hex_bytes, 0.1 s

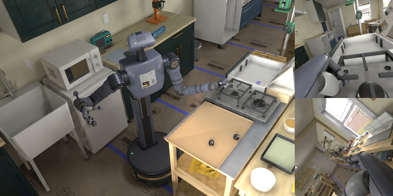R -411 1010 1113, 96 -7 -26, -26 1 -97, 96, tips 15 -12 123, 21 106 124, 4 106 125, -13 107 122, -28 104 102. L 520 1310 1638, 57 81 15, -32 39 -86, 0, tips 8 -50 119, 19 -42 120, 6 -47 62, -10 -44 55, -22 -42 51. Base. Camera 2269, -7 63 77, 99 11 0

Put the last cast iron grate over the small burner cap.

8008008008008008000008008008008008008008008008008008008008008008007F9804808800800800FFF800800800800800800800800800800800800800800800800800800
